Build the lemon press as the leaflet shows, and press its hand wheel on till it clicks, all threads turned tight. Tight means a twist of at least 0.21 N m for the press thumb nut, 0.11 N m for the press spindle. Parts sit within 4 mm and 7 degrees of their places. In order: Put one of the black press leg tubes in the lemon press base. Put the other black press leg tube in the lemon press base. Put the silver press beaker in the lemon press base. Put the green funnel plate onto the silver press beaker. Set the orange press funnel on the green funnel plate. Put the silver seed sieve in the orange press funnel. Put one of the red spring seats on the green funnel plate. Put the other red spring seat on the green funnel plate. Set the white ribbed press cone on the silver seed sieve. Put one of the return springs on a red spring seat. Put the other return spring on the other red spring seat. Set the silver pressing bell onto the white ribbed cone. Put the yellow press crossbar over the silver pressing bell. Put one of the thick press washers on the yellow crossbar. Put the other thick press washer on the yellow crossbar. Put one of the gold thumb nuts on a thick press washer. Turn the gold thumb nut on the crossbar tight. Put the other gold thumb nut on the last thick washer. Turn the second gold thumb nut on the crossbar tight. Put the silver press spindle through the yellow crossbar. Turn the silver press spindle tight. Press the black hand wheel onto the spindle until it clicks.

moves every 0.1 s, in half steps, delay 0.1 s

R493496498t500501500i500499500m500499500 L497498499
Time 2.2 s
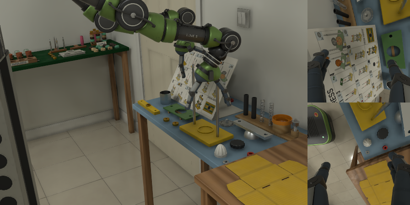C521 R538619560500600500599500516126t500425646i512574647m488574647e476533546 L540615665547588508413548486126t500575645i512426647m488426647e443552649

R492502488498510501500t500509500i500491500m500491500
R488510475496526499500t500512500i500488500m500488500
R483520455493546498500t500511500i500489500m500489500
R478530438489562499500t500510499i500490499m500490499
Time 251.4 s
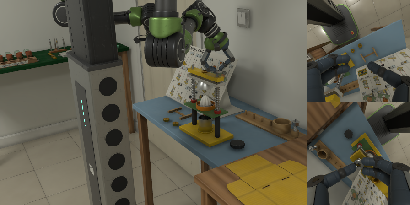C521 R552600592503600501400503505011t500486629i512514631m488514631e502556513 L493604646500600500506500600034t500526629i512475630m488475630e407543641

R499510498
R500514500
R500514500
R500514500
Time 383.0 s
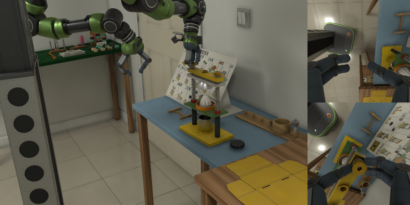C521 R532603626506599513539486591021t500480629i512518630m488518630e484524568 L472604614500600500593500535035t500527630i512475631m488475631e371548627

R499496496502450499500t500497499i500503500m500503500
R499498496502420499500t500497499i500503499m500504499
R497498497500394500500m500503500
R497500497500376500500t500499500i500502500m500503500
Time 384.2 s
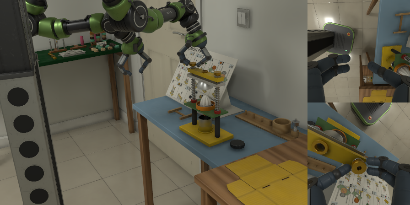C521 R532603626485599505406484531031t500475629i512523630m488523630e474538558 L472604614500600500593500535035t500527630i512475631m488475631e371548627

R499500496499370498500
R501498497501386497500
R501498497502408499500
R501498497502440499500
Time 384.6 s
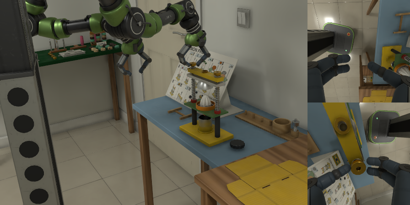C521 R531603626486599493409485462031t500475629i512524630m488523630e472542553 L472604614500600500593500535035t500527630i512475631m488475631e371548627

hold
hold
hold
hold
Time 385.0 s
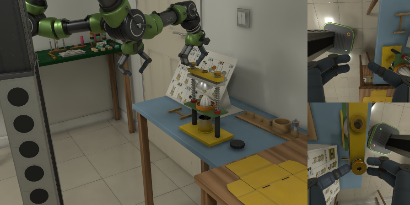C521 R532603625488599491422485440031t500475629i512524630m488523630e472543551 L472604614500600500593500535035t500527630i512475631m488475631e371548627

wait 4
R497500497
hold
hold
R497498499500502500500t500508500i500495500m500496500
R499498498500504500500t500510500
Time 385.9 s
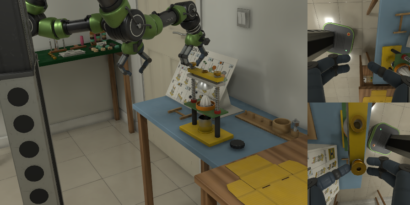C521 R532603625488599491422485439031t500475629i512524630m488523630e472543551 L472604614500600500593500535035t500527630i512475631m488475631e371548627

R499498498500506500500t500505500m500496500
R497500497500510500500t500498499i500495500m500496500
R496500495500526500500i500495500m500500501
R496498495500550500500t500504499i500499500m500499500
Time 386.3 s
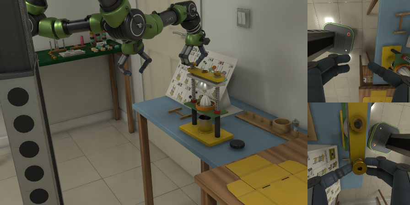C521 R532603626488599491420485442023t500479630i512519630m488520631e472543552 L472604614500600500593500535035t500527630i512475631m488475631e371548627

R499498496500582500500t500509497i500500499m500498499
R499498498500608500500t500511497i500500499m500496498
R497500499500624500500t500510496i500498498
R497498497499632498500t500509496i500496498m500495498
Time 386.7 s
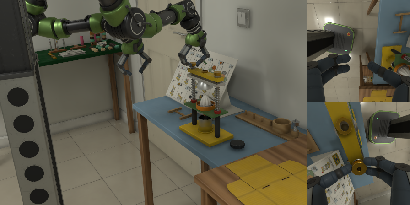C521 R532603626485599496405484474021t500480630i512518630m488519630e472542554 L472604614500600501593500535035t500527630i512475631m488475631e371548627

R495498497499636498500t500509495m500495497
R495498497499638498500i500495498
R495498497497638499500
R495498497497638499500t500508496m500495498
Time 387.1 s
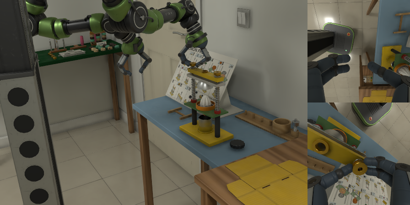C521 R532604626486599508412484545020t500481629i512518630m488519630e474537559 L472604614500600501594500535035t500527630i512475631m488475631e371548627

R497498499498636501500
R497498499498636501500
R497498499498636501500
R497496499498634501500
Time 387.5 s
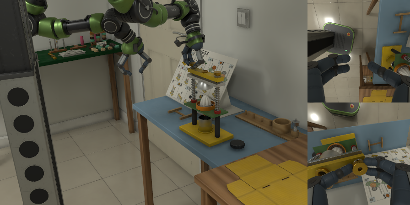C521 R532604626495599515467484593020t500482629i512518630m488519630e479530565 L472604614500600501594500535035t500527630i512475631m488475631e371548627

R497496499498618501500
R497496499498594501500
R499496498499560503500
R499498498501532502500
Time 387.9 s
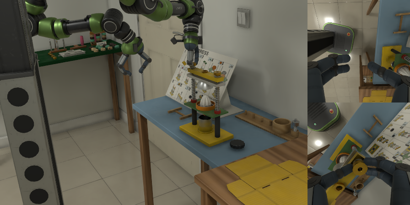C521 R532604626505599514526485595020t500482629i512518630m488519630e484525568 L472604614500600501593500536035t500527630i512475631m488475631e371548627

hold
hold
hold
hold
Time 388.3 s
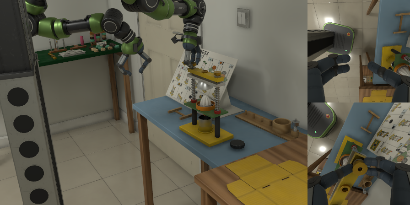C521 R532604626507599513544486589020t500482629i512518630m488519630e485524568 L472604614500600501593500536035t500527630i512475631m488475631e371548627

R499496498500498500500t500504498i500497499m500497499
R499496498500492500500t500501500i500499500m500499500
R499498498500474500500t500498500i500501500m500502500
R499498498500450500500t500497500i500503500m500503500
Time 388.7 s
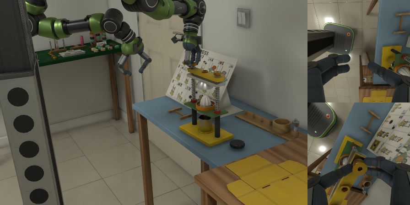C521 R532604626507599513543486589021t500481629i512518630m488519630e485524568 L472604614500600500593500535035t500527630i512475631m488475631e371548627

R499498498502418499500t500497500i500504500m500504500
R499498498502392499500
R497498497500374500500t500498500m500501500
R499498496500366500500t500499499
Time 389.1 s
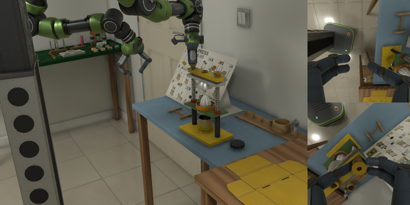C521 R532603626500599516499484599029t500477630i512522630m488523630e482526567 L472604614500600500594500535035t500527630i512475631m488475631e371548627

R499498496497364499500
R498500494497364499500i500501500
R497498497499362498500t500499500
R498498494499362498500
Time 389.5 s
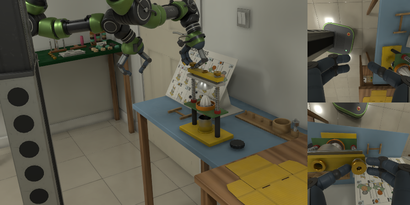C521 R532603626489599511432485572030t500476629i512523630m488523630e477533563 L472604614500600500593500535035t500527630i512475631m488475631e371548627

R499498496499362498500
R499498496499364498500m500501500
R499498496500364500500
R499498496502366499500
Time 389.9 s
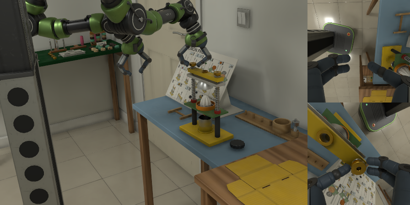C521 R531603626485599500401485505031t500475629i512523630m488523630e473539557 L472604614500600500593500535035t500527630i512475631m488475631e371548627

R501498497502382499500
R501500497501406497500
R501498497501440497500
hold
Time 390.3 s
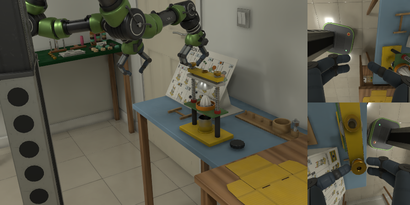C521 R532603626487599492415485450031t500475629i512523630m488524630e472543552 L472604614500600500593500535035t500527630i512475631m488475631e371548627

hold
hold
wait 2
R499498496500502500500t500508500i500495500m500495500
R499498496500504500500t500510500
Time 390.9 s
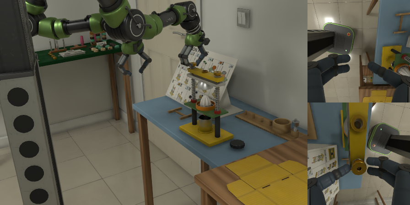C521 R532603626489599491422485439031t500475629i512523630m488524630e472543551 L472604614500600500593500535035t500527630i512475631m488475631e371548627

R499498496500506500500t500502500m500495500
R497500497500510500500t500497500i500495500m500495500
R496500495500528500500t500502499i500499500m500499500
R497498497500552500500t500507497i500498499m500498499
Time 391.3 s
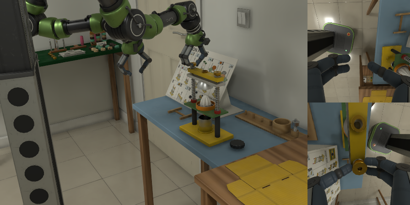C521 R532603626488599491420485441024t500478630i512519631m488519631e472543552 L472604614500600500593500535035t500527630i512475631m488475631e371548627

R499498496500586500500t500512495i500497498m500496498
R497500497500616500500i500496497m500495497
R497500497500638500500i500496498
R497498497499650498500m500494497
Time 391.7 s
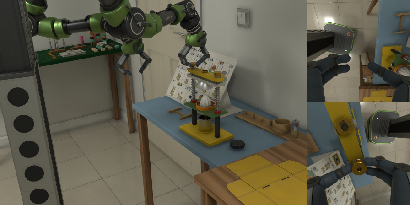C521 R532604626485599496404484476021t500480629i512517630m488519630e472542554 L472604614500600500593500535035t500527630i512475631m488475631e371548627

R497498497499652498500
R497498497499654498500
R497498499497652499500
R497498499497654499500
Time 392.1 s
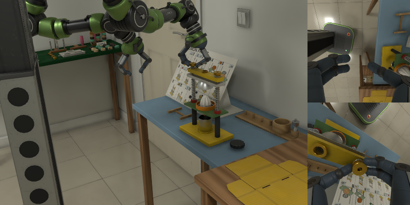C521 R532604626486599508412484545021t500481629i512517630m488519630e475537560 L472604614500600501594500535035t500527630i512475631m488475631e371548627

R497498499498652501500
R497498499498652501500
R497496499498652501500
R497496499498654501500
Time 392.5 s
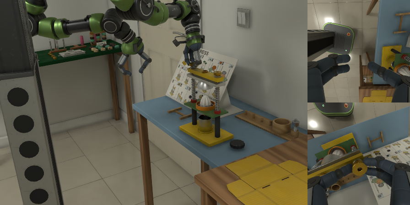C521 R532604626498599516484484597020t500481629i512517630m488519630e480529566 L472604614500600501594500535035t500527630i512475631m488475631e371548627

R499496498499654503500
R499496498499654503500
R499498498499652503500
R499498498501652502500
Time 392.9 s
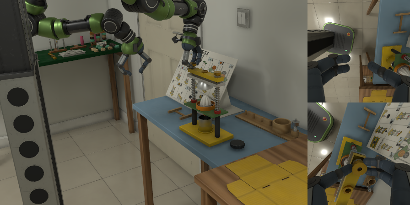C521 R532604626509599513554484583020t500481629i512517630m488519630e485524567 L472604614500600501593500535035t500527630i512475631m488475631e371548627

R499498498501654502500
R499498498503654501500
R499496496503654501500
R499498496503654501500
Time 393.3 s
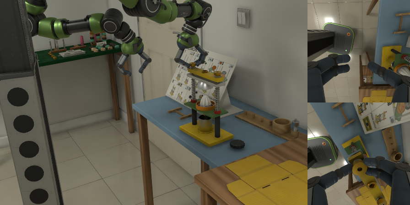C521 R532604626516599502597484516020t500481629i512517630m488519630e485528563 L472604614500600500593500536035t500527630i512475631m488475631e371548627

R499498496503654501500
R499498496503654501500
R499498496504654501500
R499498496504654501500
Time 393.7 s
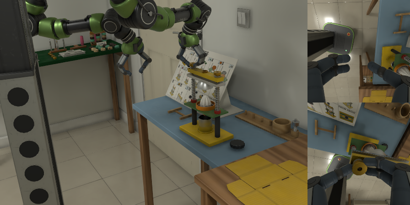C521 R532604626512599489577484438020t500481629i512517630m488519630e481536556 L472604614500600500593500536035t500527630i512475631m488475631e371548627

R499498496504654499500
R499498496504648499500
R499498496503628497500
R499498496503600497500
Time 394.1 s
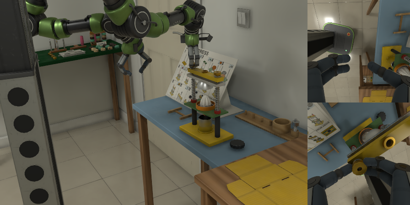C521 R532604626498599484494484401020t500481629i512517630m488519630e475542551 L472604614500600500593500535035t500527630i512475631m488475631e371548628

R499498496501564497500
R499498496502534499500
hold
hold
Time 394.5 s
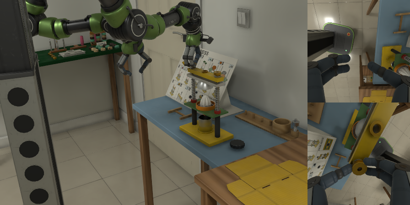C521 R532604626493599487452485413020t500481629i512517630m488519630e473543551 L472604614500600500594500535035t500527630i512475631m488475631e371548628

hold
hold
R496498495500498500500t500504498i500498499m500497498
R496498495500492500500t500499500i500499500m500499500
R497498497500474500500t500498500i500502500m500501500
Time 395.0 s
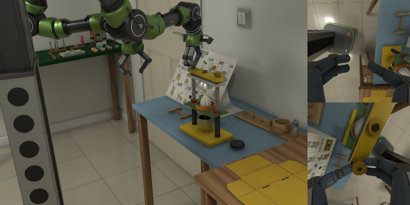C521 R532604626492599487451485414020t500481629i512517630m488519630e473543550 L472604614500600500593500535035t500527630i512475631m488475631e371548627

R497498497500448500500t500498500i500503500m500503500
R497498497500412500500t500498500i500504500m500504500
R497498497500382500500
R499498496502362499500t500499499
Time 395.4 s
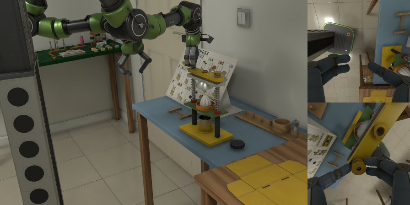C521 R532604625495599485472484405027t500477629i512519630m488521630e474543551 L472604614500600501593500535035t500527630i512475631m488475631e371548627

R499498498502352499500
R500498500503348501500
R500498500503348501500
R500496500503348501500
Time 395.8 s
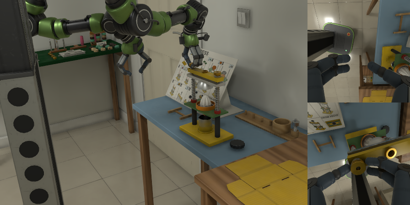C521 R532604625506599485537484409030t500476629i512521630m488523630e478539553 L472604614500600500593500535035t500527630i512475631m488475631e371548627

R498496501501348502500
R497496499501348502500i500502500
R496496499501348502500t500500501
R497498497501348502500i500501500
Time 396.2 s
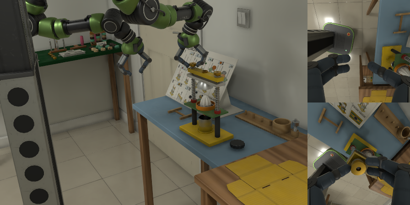C521 R533604625516599496596484477030t500476629i512521630m488523630e484531560 L472604614500600501593500535035t500527630i512475631m488475631e371548627

R496496499499348503500
R495498497499348503500
R495496497498348501500i500501500
R497498497498348501500
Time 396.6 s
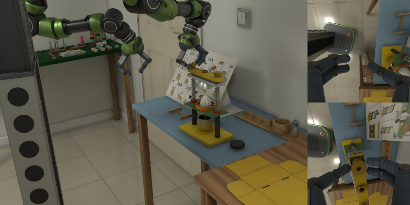C521 R533604626513599509581484556031t500475629i512523630m488523630e486524566 L472604614500600501593500535035t500527630i512475631m488475631e371548627

R497496497498346501500
R497498497498346501500
R496498495498348501500
R496498495499348498500
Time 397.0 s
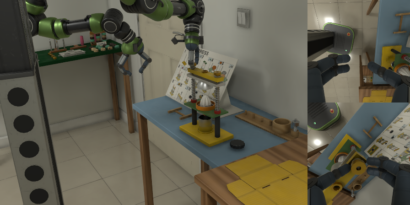C521 R532604626503599515522484596031t500475629i512523630m488523630e483525567 L472604614500600500593500535035t500527630i512475631m488475631e371548627

R496498495499348498500m500501500
R496498495499348498500i500500501
R498498494499348498500
R498498494499348498500
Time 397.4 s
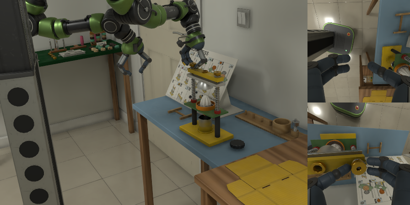C521 R532604626489599512435484574031t500475629i512524630m488523630e477534562 L472604614500600500593500535035t500527630i512475631m488475631e371548627

R499498496499348498500
R499498496499348498500
R501498496501352497500
R501498497501372497500
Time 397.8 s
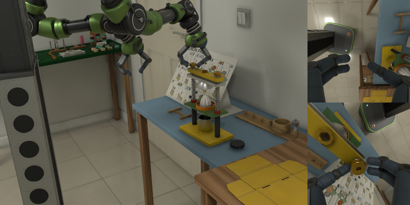C521 R531604626484599500401484500032t500475630i512524631m488524630e473540556 L472604614500600500593500535035t500527630i512475631m488475631e371548627

R503498497503400497500
R501498497501438497500
R501498496502468499500
hold
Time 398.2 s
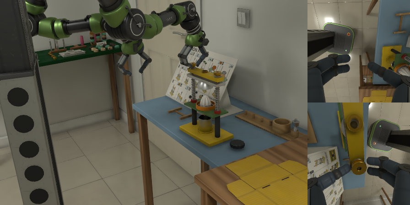C521 R532604626488599491419485443032t500475630i512524631m488524630e472543552 L472604614500600500593500535035t500527630i512475631m488475631e371548627

hold
hold
hold
R497498499500502500500t500505500i500495500m500492500
R497498497500504500500m500490500
